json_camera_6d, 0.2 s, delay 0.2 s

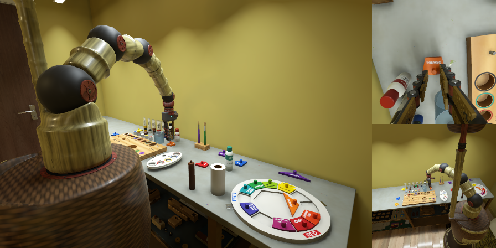R -107 90 1249, 3 97 24, -76 17 -62, 24. Base. Camera 446, -3 -97 -25
{"arm": {"position": [-0.107, 0.090, 1.249], "rotation": [0.643, 0.162, -0.748, -0.765, 0.175, -0.620], "gripper": 0.024}, "base": [0.000, 0.000, 0.000]}

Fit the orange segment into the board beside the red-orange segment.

{"arm": {"position": [-0.106, 0.098, 1.251], "rotation": [0.643, 0.162, -0.749, -0.765, 0.175, -0.620], "gripper": 0.025}, "base": [0.000, 0.000, 0.000]}
